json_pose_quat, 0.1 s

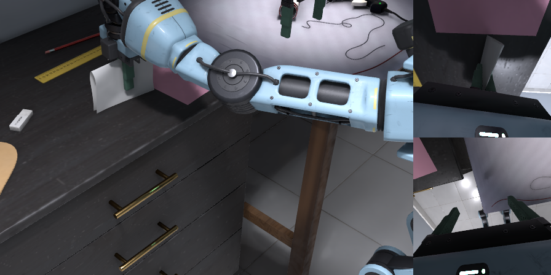R 497 44 159, 0 0 -100, 0 -100 0, 110. L 694 391 71, -1 0 -100, -99 14 1, 3. Camera -150 1082 780, 52 -59 -62, -74 -68 2
{"right": {"position": [0.497, 0.044, 0.159], "rotation": [0.000, 1.000, -0.001, -0.001], "gripper": 0.110}, "left": {"position": [0.694, 0.391, 0.071], "rotation": [0.005, 0.655, -0.755, -0.002], "gripper": 0.003}}

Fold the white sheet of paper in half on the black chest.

{"left": {"position": [0.694, 0.391, 0.070], "gripper": 0.005}}
